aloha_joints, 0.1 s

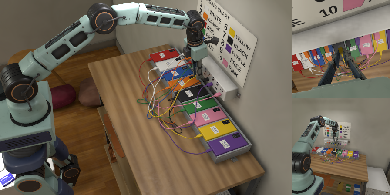R joints -13 58 -18 51 18 63 -8, 741 67 183, 18 2 -98, 9 -100 0, 15. Torso joints 436. Base. Camera 240 -873 1087, 19 68 -71, 96 -28 -1
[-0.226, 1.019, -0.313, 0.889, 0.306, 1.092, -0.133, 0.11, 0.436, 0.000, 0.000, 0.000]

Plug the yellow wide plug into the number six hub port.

[-0.215, 1.058, -0.312, 0.809, 0.305, 1.131, -0.120, 0.00, 0.436, 0.000, 0.000, 0.000]
